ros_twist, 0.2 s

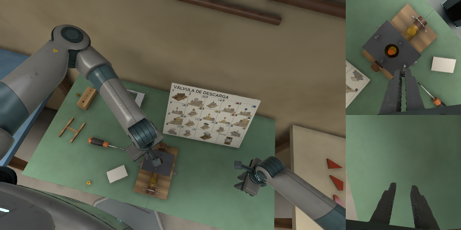R 427 -434 148, 0 0 -100, 99 -12 0, 31. L 371 -25 211, 5 -2 -100, -88 47 -5, 8. Base. Camera 165 -131 1037, 45 8 -89, 36 -93 10

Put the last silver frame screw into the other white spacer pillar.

right_twist: {linear: {x: 0.000, y: 0.000, z: 0.000}, angular: {x: 0.00, y: 0.00, z: 0.00}}
right_gripper: {position: 0.031}
left_twist: {linear: {x: 0.000, y: 0.000, z: -0.003}, angular: {x: 0.00, y: 0.00, z: -0.53}}
left_gripper: {position: 0.000}
cmd_vel: {linear: {x: 0.000, y: 0.000}, angular: {z: 0.00}}
